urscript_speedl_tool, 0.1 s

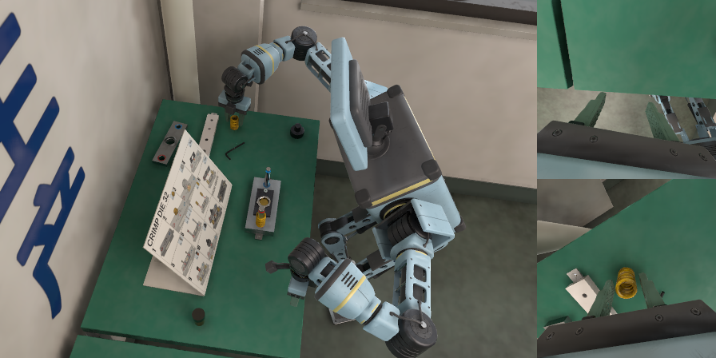R -47 1369 1259, 0 100 0, 93 0 -37, 44. L 162 1284 543, 1 100 -1, 28 1 96, 70. Base. Camera 2260, 5 81 58, 100 -6 0

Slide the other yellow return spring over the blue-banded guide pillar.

speedl(in_tool([0.000, 0.000, 0.000, 0.00, 0.00, 0.09]), a=5) # right
rq_move(246) # right
speedl(in_tool([0.000, 0.000, 0.000, 0.00, 0.00, 0.00]), a=5) # left
rq_move(93) # left
set_base([0.000, 0.000, 0.00])
